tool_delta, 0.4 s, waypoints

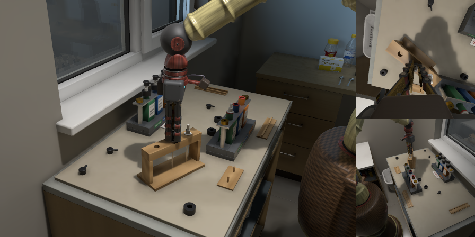R 4 506 864, 0 100 0, 12 -1 99, 11. Base. Camera 655, 2 47 88, 100 -3 0

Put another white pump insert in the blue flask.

R499501448500500500496 B500500500
